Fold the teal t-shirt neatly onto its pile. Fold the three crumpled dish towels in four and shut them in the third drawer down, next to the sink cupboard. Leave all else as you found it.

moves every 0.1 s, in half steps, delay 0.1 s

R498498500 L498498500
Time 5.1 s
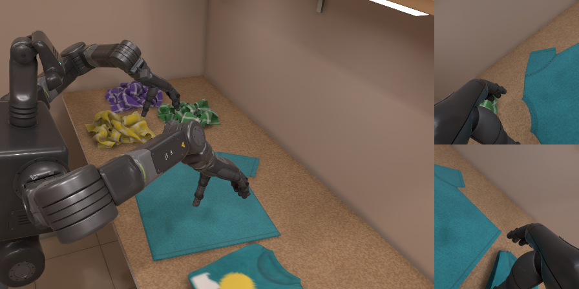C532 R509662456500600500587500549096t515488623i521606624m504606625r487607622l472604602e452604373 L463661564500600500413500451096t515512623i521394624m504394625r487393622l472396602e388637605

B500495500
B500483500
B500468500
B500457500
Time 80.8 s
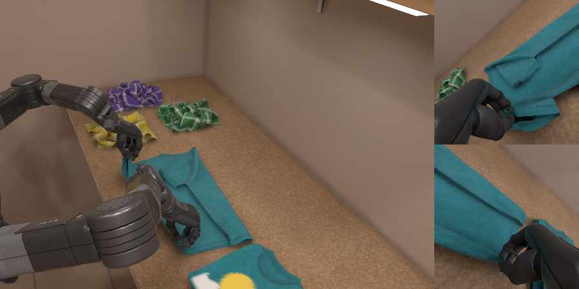C532 R488698456493600497593508536000t516542623i521557625m504556625r488552622l473553609e469618375 L443686533495600497411495454000t516457622i521443625m504446624r488449622l472447610e359652567

R516496505496500510500 L553480519494510510500
R516498505496500510500 L559482521495510512500
R516498505497500512500 L561486523495510514500
R516498505497500512500 L561494523495508514500
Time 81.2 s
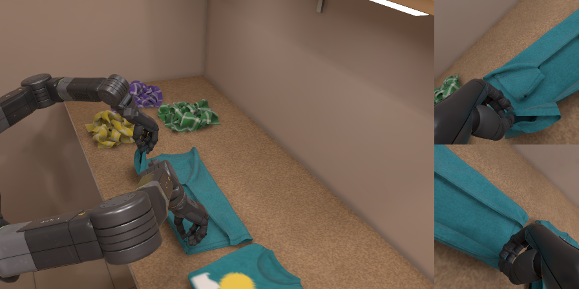C532 R491698458485599494592516535000t516542623i521557625m504556625r488552622l473553609e469618377 L455682537486599494409485460000t516457622i521443625m504446624r488449622l472447610e369649564

R516500507495500512500 L561500523495504512500e563488469
R516502505494500510500i499491497 L557512523495502512500e564490465
R516504505496500510500 L555520523497500512500
R514506505496500510500 L551526520496500510500
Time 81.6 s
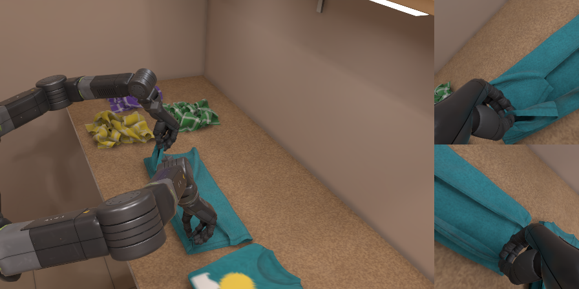C532 R495698459476597490590526535000t516542623i521557625m504556625r488552622l473553609e470619381 L468683543475596490410473465000t516457622i521443625m504446624r488449622l472447610e383647557

R512506505496500510500 L545526516496500510500
R512506505496500508500 L535528514496500508500
R512504503498500508500 L529530513498500506500
R510506504498500508500e511526511 L525532511500498504500
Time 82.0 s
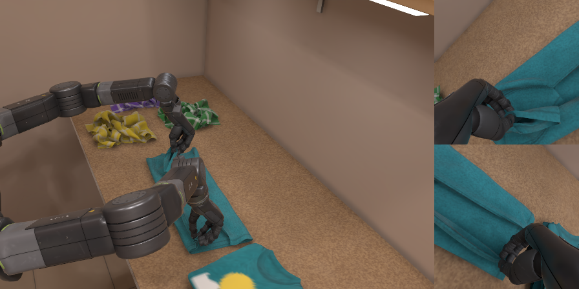C532 R498700460469594488588533534000t516542623i521557625m504556624r488552622l473553609e472622384 L477688546468594487412465467000t516457622i521443625m504447624r488449622l472447610e395648548

R510506504496500506500t501512495i500491497 L522532509500498504500
R508508504496500506500 L520532507498500506500
R506506506498500506500e510538506 L516530507
R504504502e512540501 L508518504500500502500
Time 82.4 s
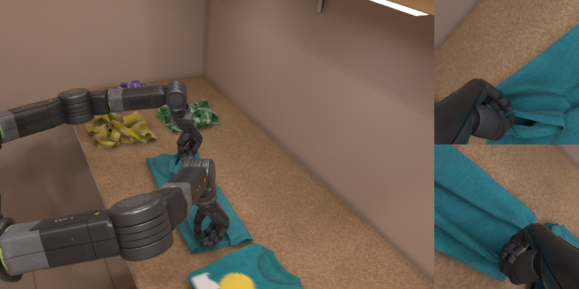C532 R501702461463592486586540533000t517541623i521557625m504556624r488552622l473553609e473626387 L483696549463592485415460467000t516457622i521443625m504447624r488449622l472447610e402650540

hold
hold
hold
hold
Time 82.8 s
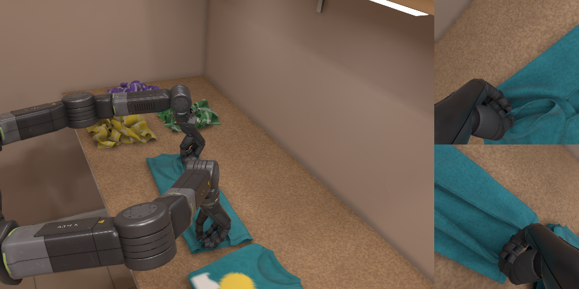C532 R501703462462591485585541533000t517541623i521557625m504556624r488552622l473553609e475630386 L485699549461591485415459467000t516457622i522443625m504447624r488449622l472447610e405651538

hold
hold
hold
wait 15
R498496498502500496500 L504498502500500496500
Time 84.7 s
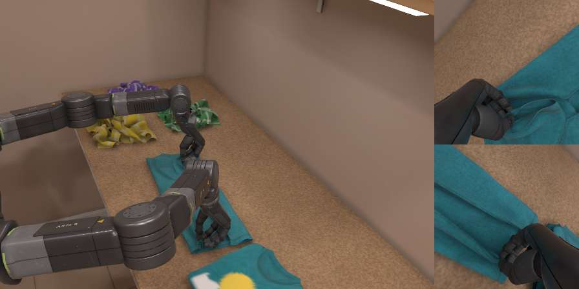C532 R501702462462591485585541533000t517541623i521557625m504556624r488552622l473553609e475630386 L485699549462591485415459467000t516457622i522443625m504447624r488449622l472447610e405651538

R500496498502500494500 L512496505502500492500
R500496498504500492500 L514496507504500492500
R500496498504500490500 L514496507506500492500
R502498498504500490500t500508497i499493497m500498499r500501500l500501500 L510498506506500490500t500493498i499507497m501500500r500499500l500498500
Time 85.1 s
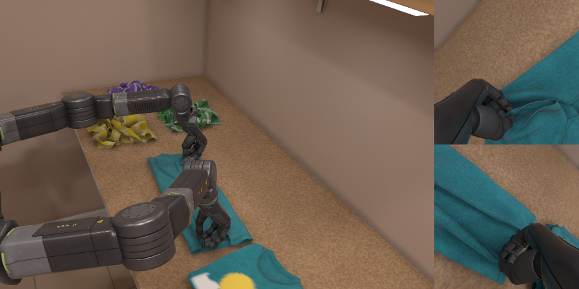C532 R502702462465592486586538533000t517541623i521557625m504556624r488552622l473553609e474630385 L487699550465593486414462467000t516457622i522443625m504447624r488449622l472447610e405651537

R504498500503500488500t499499500i500499499m500501500r500505500l500506500 L506498504505500488500t500502501i499501499m500496501r500494500l500495500
R504498502505500486500t498493501i500502500m500504501r500508500l500505500 L502498504503500486500t499508502i500498500m500494502r500492500l500493500
R504496502505500488500t498492502i500503501m500504501r500507500l500507500 L504496502503500486500t499510502i500497500m500495501r500493500
R504496500505500488500t499491502i500506501m500505501r500506500l500507500 L504498502505500486500t499510502i500494501m500495501r500494500l500494500
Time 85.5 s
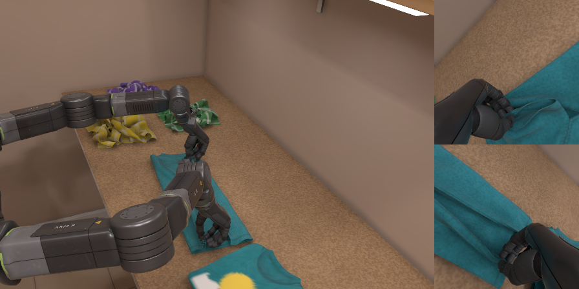C532 R503702462474596490590528535003t516539623i521557625m504557625r488556621l473558609e474629383 L490699551473596490411472465002t515460623i521443625m504443625r488444621l472442610e403652540

R504498500505500488500t500496501i500503500m500503500r500503500l500505500 L504498502505500488500t500504501i500497500m500498500r500497500
R506498502505500486500t500495500i500504500m500504500r500505500l500505500 L504498502505500488500t500505500i500496500m500495500r500495500l500494500
R506498502505500486500t500499500i500501500m500501500r500501500l500501500 L504498504505500486500t500501500i500499500m500498500r500498500l500498500e485500517
R504498502505500488500t500495500i500505500m500505500r500505500l500505500 L504498502503500486500t500505500i500495500m500495500r500494500l500494500
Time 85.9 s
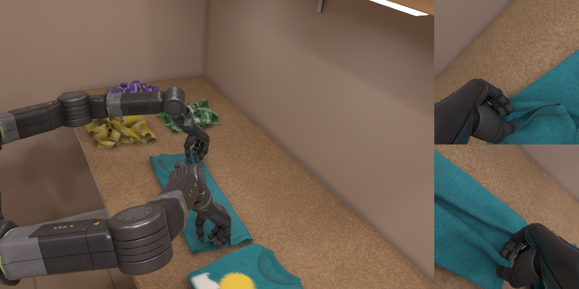C532 R505702462483598493592518536016t515531625i521562626m504563625r488563621l473565609e473628381 L492699552483598494408482464016t515469625i521438625m504438625r488438621l472436610e399654544

R504498502505500488500t500499500i500502500m500501500r500501500l500502500 L506496504503500486500t500502500i500498500m500498500r500498500l500498500
R510496504505500484500t500496500i500504500m500504500r500504500l500504500 L512498503507500484500t500504500i500496500m500496500r500496500l500496500
R514498505507500480500t500499500i500501500m500501500r500501500l500501500 L516498505509500480500t500501500i500499500m500499500r500499500l500499500
R516498507509500478500t500497500i500502500m500503500r500503500l500502500 L518498503507500478500t500502500i500498500m500498500r500498500l500498500
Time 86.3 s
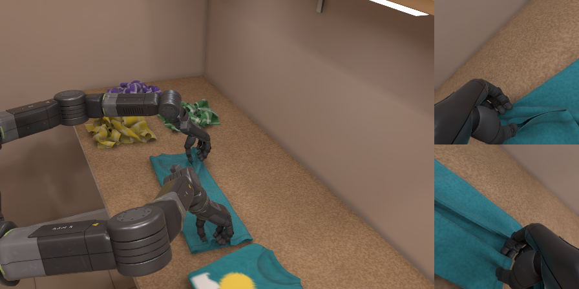C532 R507702463494600497593507536023t515528625i521566626m504566626r488566622l473568609e473628380 L495699553494600498407494464024t515472625i521434625m504434625r487433621l472431610e396654547

R516498507509500478500t500499500m500501500r500501500 L518498505507500480500
R516498507509500480500t500498500i500502500m500502500r500502500l500502500 L518498507509500480500t501502500i500498500m500498500r500498500l500498500
R516496507507500482500 L518494507507500480500
R516476507t500496500i500504500m500503500r500504500l500504500 L518478509t500504500i500497500m500497500r500497500l500496500
